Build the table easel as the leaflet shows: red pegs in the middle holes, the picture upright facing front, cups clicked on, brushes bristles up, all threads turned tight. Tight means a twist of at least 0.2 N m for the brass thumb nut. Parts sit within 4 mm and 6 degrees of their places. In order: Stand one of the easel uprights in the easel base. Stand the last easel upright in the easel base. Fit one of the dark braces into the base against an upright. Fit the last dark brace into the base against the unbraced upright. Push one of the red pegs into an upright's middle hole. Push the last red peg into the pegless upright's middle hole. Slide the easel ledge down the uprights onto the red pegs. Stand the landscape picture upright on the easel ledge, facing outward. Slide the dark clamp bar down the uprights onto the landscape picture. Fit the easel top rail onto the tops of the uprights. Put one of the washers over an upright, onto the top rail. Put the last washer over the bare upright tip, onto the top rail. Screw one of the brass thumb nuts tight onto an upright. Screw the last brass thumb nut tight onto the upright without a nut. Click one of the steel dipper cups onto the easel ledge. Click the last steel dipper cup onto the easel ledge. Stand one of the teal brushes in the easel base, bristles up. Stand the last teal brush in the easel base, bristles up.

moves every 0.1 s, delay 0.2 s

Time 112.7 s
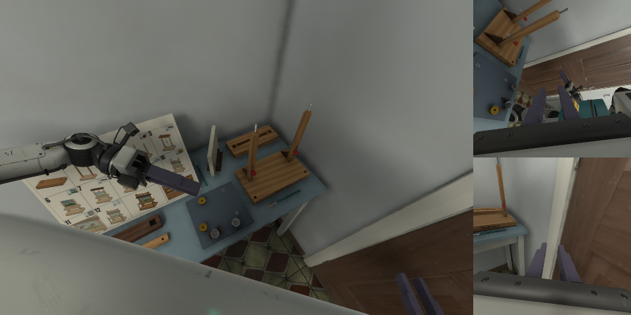C553 R609628255525529592596500474027e547574147 L483596298592533478528407477030e371544259 E514553

B500500433
B500500439
B500500445
L499500500 B500500451
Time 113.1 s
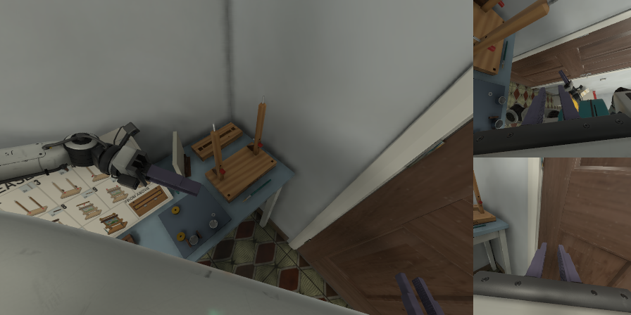C553 R609628255525529592596500474027e546574147 L483596298592533478528407477030e371544260 E514553

B500500457
B500500465
R499500501 B500500473
B500500481
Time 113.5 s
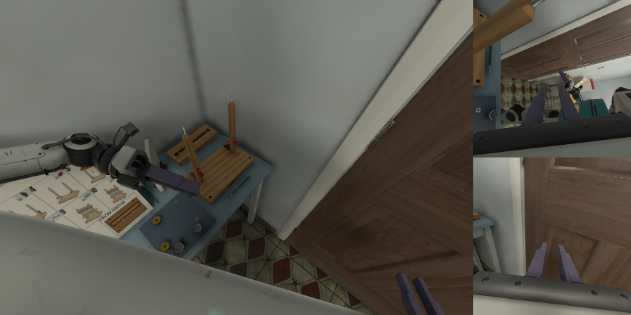C553 R609628255525529592596500474027e546574147 L482596298592533479528407476030e371544261 E514553

B500500489
L499500500
hold
hold
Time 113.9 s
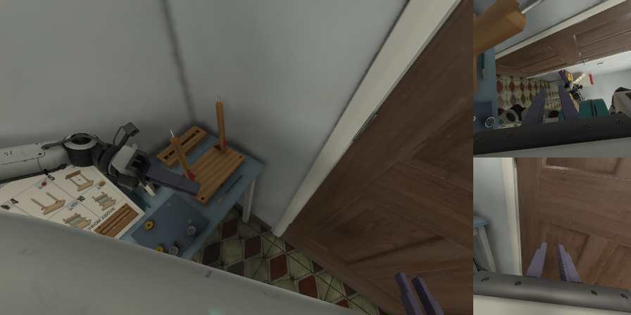C553 R609628255526529592596500473027e545574146 L482596298592533479528407477030e372544263 E514553

hold
L500483502
L500465505
L500456511
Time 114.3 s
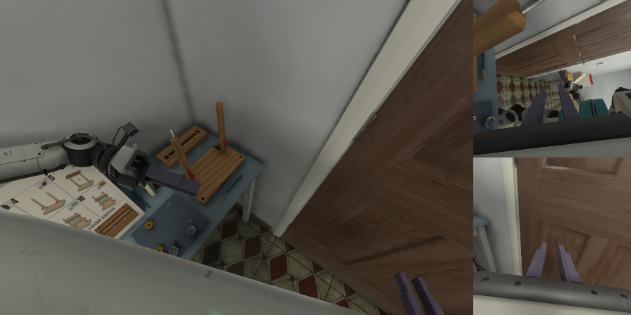C553 R609628255526529592596500473027e545574146 L482595298592533479528407477030e372543263 E514553

L501454518
L501460529501500502500
L500472539503501504503
L500489545505501509500
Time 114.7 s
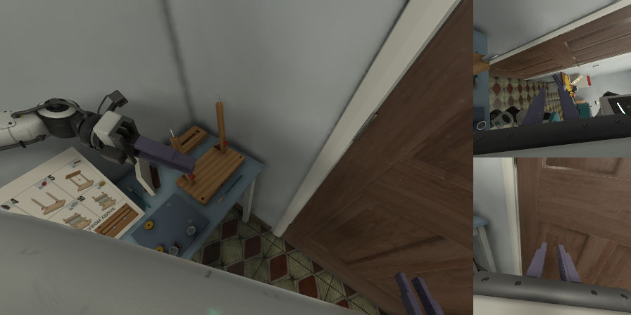C553 R609628255526529592596500473027e544574146 L482576304592534479529407476030e371535264 E514553

L501505548507500513520
L499517550509500515500
L495525549509500514516
L492529548508500513500
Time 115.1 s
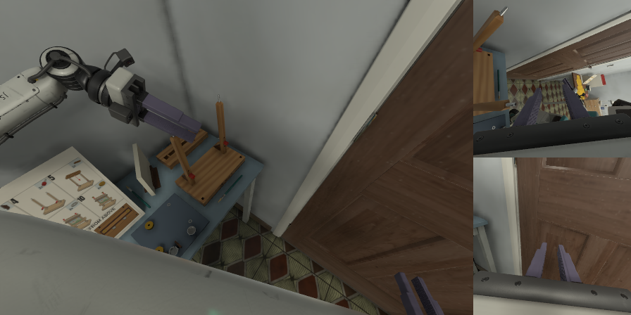C553 R609628255526529592596500473027e545574146 L482573325585549482542415467050e380553275 E514553

L489533546507500513516
L488536543507500512500
L486538541507500511515
L484540539507500511500
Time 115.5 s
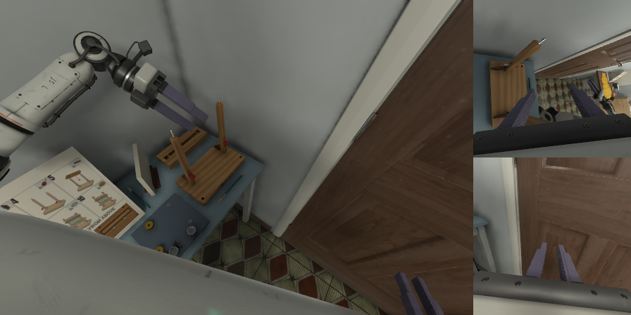C553 R609628255526529592596500473027e545574146 L479586346573567487557429458082e392558289 E514553

L483541537507500512507
L481542535508500512500
L479544533508500512500
L478546531508500512500
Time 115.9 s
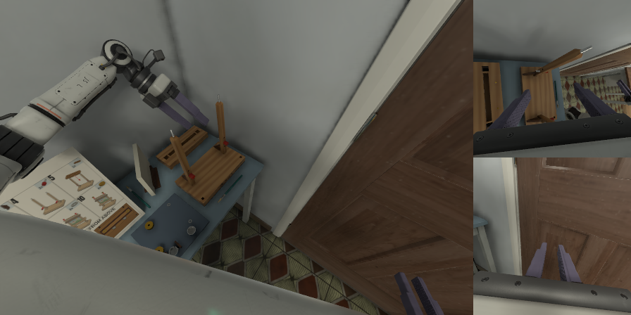C553 R609628255526529592596500473027e545574146 L473601361563578493566442452104e402559297 E514553

L477546530508500513500
L475546528509500514500
L474545525510501515500
L474542521510501516500
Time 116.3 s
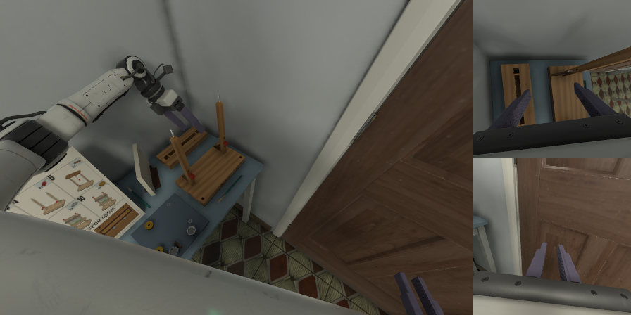C553 R609628255526529592596500473027e545574146 L464620375547588502575461447104e410560302 E514553

L475536518510501516500
L480526513509501515500
L485517507507500512500
L492508503505500507500
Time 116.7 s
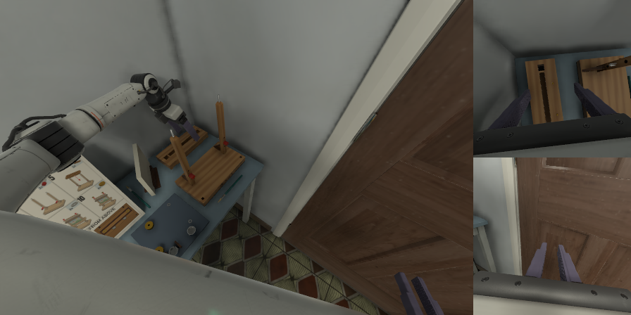C553 R609628255526529592596500473027e545574146 L453638386524596515580490441104e415562304 E514553

L496503501
hold
hold
L499511499
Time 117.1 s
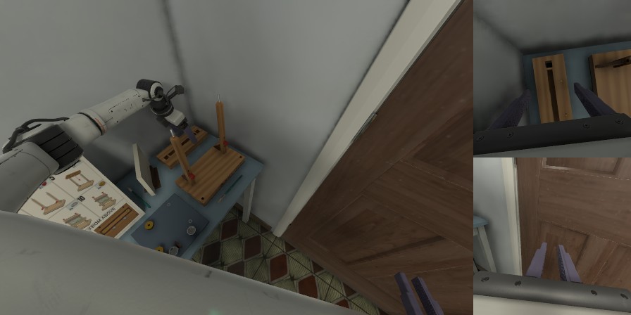C553 R609628255526529592596500473027e545574146 L450641387515597521581500441104e415563303 E514553

L499522499
L499526499
L500522500
L500512500
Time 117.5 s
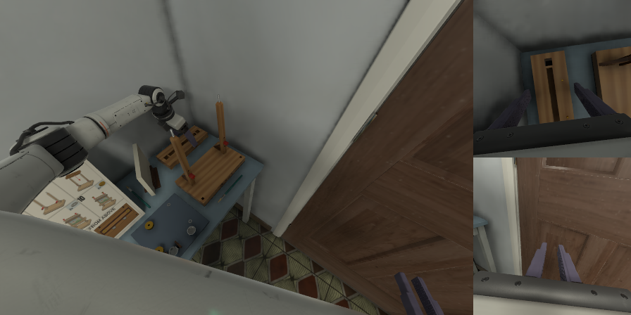C553 R609628255526529592596500473027e545574146 L449647387515597521581500441104e416565303 E514553

hold
hold
L500500500500500500460
L500500500500500500460
L500500500500500500460
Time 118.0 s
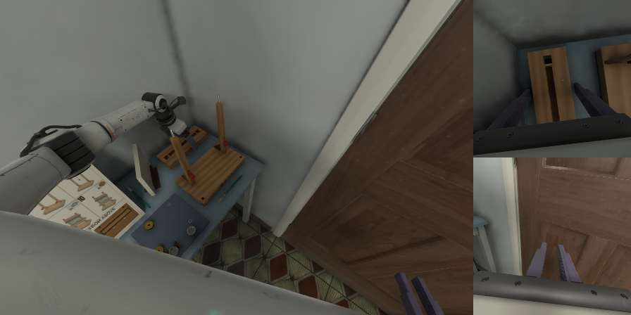C553 R609628255526529592596500473027e545574146 L449652387515597521581500441104e419567303 E514553

hold
L500500500500500500460
L500500500500500500490
L500500500500500500490
L500500500500500500490
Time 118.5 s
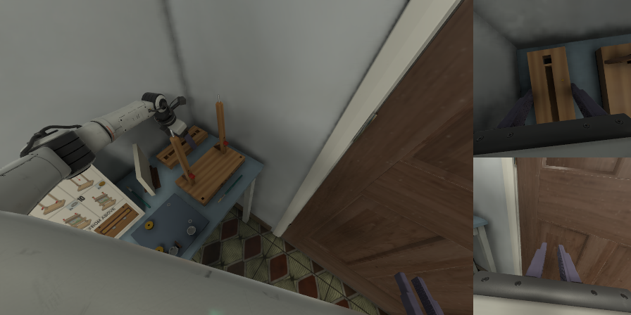C553 R609628255526529592596500473027e545574146 L449652387515597521581500441086e419567303 E514553

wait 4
L500486500
L500471500
L501457501
L502448500
L502445498
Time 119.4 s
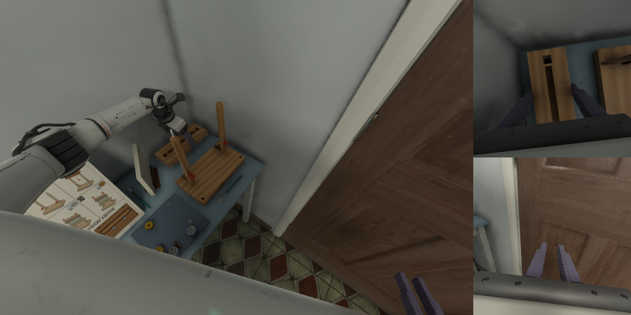C553 R609628255526529592596500473027e545574146 L449646387515597521581500441086e416565302 E514553

L503444497
L504444496
L506444495
L509446493
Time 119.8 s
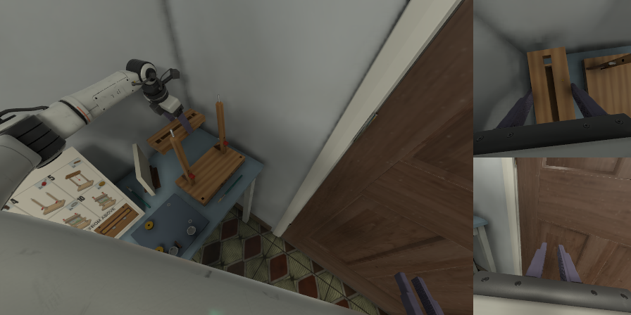C553 R609628255525529592596500473027e545574146 L450623386515597521581500441086e409557303 E514553

L511446490
L513447488
L516449485
L520452482
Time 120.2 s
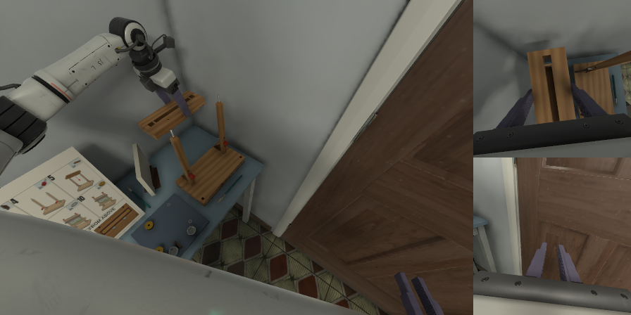C553 R609628255526529592596500473027e545574146 L454599383515597521581500441086e406549304 E514553

L523455479
L526459475499501500500
L530463472
L534472469500501500500e507486505
